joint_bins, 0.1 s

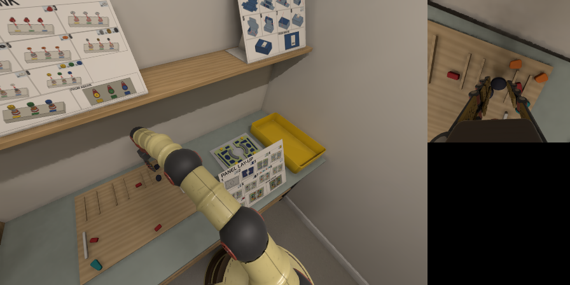R joints -56 54 17 47 0 61 -10, 475 665 74, 0 1 -100, 91 -41 0, 40. Torso joints 257. Base. Camera 52 217 903, 63 12 -77, 19 -98 1

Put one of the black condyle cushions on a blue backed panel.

134 120 132 136 129 124 135 67 128 128 128 128
